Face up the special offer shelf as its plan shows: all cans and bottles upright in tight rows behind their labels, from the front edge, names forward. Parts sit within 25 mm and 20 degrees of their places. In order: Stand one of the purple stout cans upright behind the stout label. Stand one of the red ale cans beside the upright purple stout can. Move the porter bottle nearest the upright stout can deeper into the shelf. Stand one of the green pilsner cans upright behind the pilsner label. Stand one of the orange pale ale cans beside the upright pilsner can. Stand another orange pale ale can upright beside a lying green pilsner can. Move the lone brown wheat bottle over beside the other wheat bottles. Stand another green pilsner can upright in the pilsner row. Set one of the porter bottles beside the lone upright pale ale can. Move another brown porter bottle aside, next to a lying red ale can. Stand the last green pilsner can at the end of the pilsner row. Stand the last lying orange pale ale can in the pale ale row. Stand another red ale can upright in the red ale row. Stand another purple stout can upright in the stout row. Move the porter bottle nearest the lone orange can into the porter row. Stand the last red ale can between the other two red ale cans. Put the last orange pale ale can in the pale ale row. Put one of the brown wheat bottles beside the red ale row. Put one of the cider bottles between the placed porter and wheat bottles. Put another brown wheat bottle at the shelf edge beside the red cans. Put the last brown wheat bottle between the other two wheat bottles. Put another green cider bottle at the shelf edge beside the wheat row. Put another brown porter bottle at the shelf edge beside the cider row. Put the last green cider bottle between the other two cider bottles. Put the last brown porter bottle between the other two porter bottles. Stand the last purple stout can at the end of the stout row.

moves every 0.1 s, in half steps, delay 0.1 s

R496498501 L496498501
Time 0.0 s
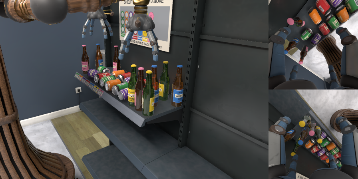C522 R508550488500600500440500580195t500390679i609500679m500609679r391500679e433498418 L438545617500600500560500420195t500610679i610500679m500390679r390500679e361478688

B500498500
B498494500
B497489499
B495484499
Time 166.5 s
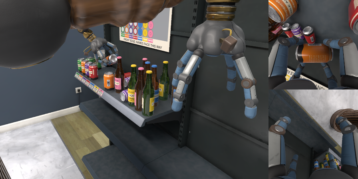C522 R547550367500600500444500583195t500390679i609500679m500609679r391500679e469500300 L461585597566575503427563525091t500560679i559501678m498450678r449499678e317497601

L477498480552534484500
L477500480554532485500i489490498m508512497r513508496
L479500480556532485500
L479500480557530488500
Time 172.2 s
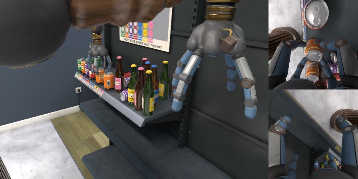C522 R547550367500600500444500583195t500390679i609500679m500609679r391500679e469499300 L443600580501600500511500599076t500548679i548500679m500452679r452500679e356473597

L497500501500434500500e495532509
L497500503500420500500
L495500502500412500500e507500498
L497498501500410500500
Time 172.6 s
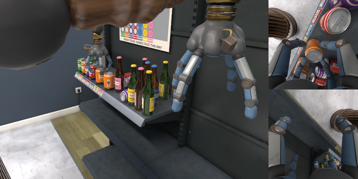C522 R547550367500600500444500583195t500390679i609500679m500609679r391500679e469499300 L443600580500600500461500592077t500548679i548500679m500452679r452500679e354476598

L498498499500408500500e512490496
L497500501500406500500
L497500501500408500500e515488494
L496498501500410500500
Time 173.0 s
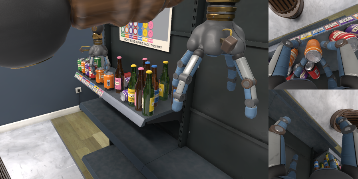C522 R547550367500600500444500583195t500390679i609500679m500609679r391500679e469499300 L443600580500600500410500543077t500548679i548500679m500452679r452500679e356474597

L496498499500420500500e496516505
L496500501500434500500
L497500501501452498500
L497498501501468498500
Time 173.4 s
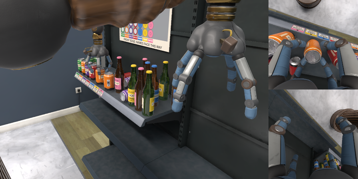C522 R547550367500600500444500583195t500390679i609500679m500609679r391500679e469499300 L443600580499600500402499483077t500548679i548500679m500452679r452500679e356474597

L496498499500484500500
L497498501
hold
hold
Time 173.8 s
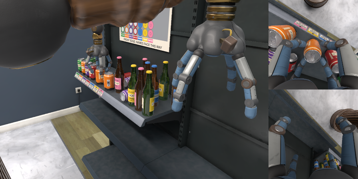C522 R547550367500600500444500583195t500390679i609500679m500609679r391500679e469499300 L443599580500600500405500468077t500548679i548500679m500452679r452500679e356474597

L499500502t500498500i497500500m500503500r502500500
L503500503t500497499i495500499m500505499r504500499
Lt500488496i482500494m500518494r518500494
Lt500496500i496500500m500504500r504500500
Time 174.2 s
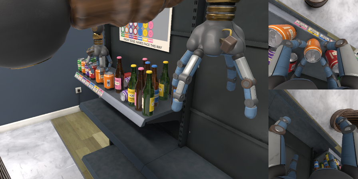C522 R547550367500600500444500583195t500390679i609500679m500609679r391500679e469499300 L444600580500600500405500468073t500547679i546500679m500454679r453500679e356474597

L497498501t500498501i503500501m500498501r502500501
Lt500494498i488500496m500511496r510500497
Lt500482492i471500487m500528487r527500488
L497496501t500473486i459500478m500539478r538500478
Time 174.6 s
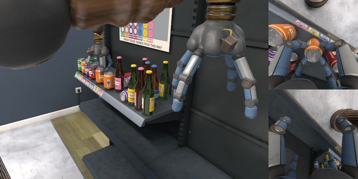C522 R547550367500600500444500583195t500390679i609500679m500609679r391500679e469499300 L444599580500600500405500468063t500542678i542500678m500459678r459500678e356474597

L498480499i462500479m501537480r537500480
L496460501t500475488
L495450507500506500500
L499450516498512499500e482500502
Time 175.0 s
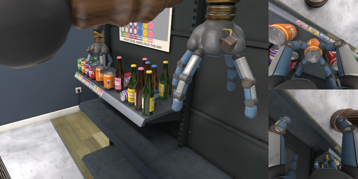C522 R547550367500600500444500583195t500390679i609500679m500609679r391500679e469499300 L444596581500600500405500468059t500540677i540500677m500462677r461500677e355472597

L503468533498524499500m500536481e482528511
L505488548500538500500e487538513
L507498566500550500500e497534509
L510500575500560500500e497538509
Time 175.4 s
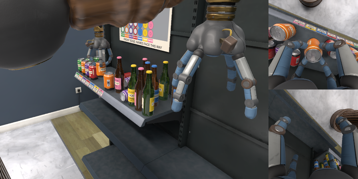C522 R547550366500600500444500583195t500390679i609500679m500609679r391500679e469499300 L445589587500600500401500487059t500540677i540500677m500462677r461500677e350475598

L508498581501566498500e488568515
L501498583503566499500e481588517
L492498584503566499500e488566511
L485498581503566499500e496536505
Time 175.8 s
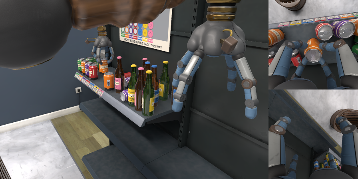C522 R547550367500600500444500583195t500390679i609500679m500609679r391500679e469500300 L447589605500600499406500535059t500540677i540500677m500462677r461500677e346488601

L476496581503568499500e490522503
L461496577503570499500e478516503
L449498573503570499500e472512503
L438498570502572501500e468510502
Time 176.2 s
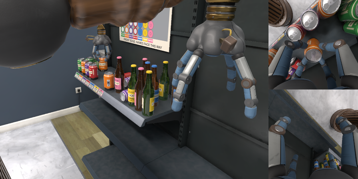C522 R547550367500600500444500583195t500390679i609500679m500609679r391500679e469499300 L442589623500600499438501578059t500540677i540500677m500462677r461500677e342494602

L431496565500572500500e460510501
L434496557500568500500e464510500
L443496550503560499500e470504500
L453504537503546499500
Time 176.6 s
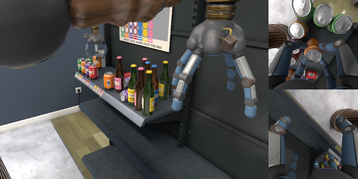C522 R547550367500600500444500583195t500390679i609500679m500609679r391500679e469500300 L428589638500600499488501599059t500540677i540500677m500462677r461500677e332496602

L466510526502534501500
L478532514500520500500
L489542507500508500500t500475487r536501481
L496538501e513520500
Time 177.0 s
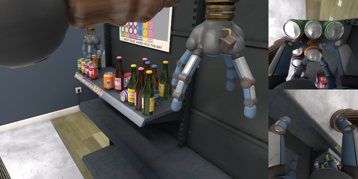C522 R547550367500600500444500583195t500390679i609500679m500609679r391500679e469499300 L421593644500600499515501599059t500540677i540500677m500462677r461500677e327500602

L498524499t500478490i467500484m500531485r531501485e512508502
L498510499t500491497i485500495m500514495r514500495
Lt500501500i500500501m500500501r500500501
Lt500501500i501500500m500499500r499500500
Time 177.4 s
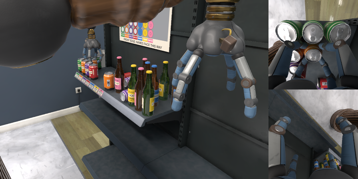C522 R547550367500600500444500583195t500390679i609500679m500609679r391500679e469499300 L421600645500600500516500599060t500540677i540500677m499461677r461500677e328503602

L496498499500502500500
hold
L498500499
Lm500502499r502500499
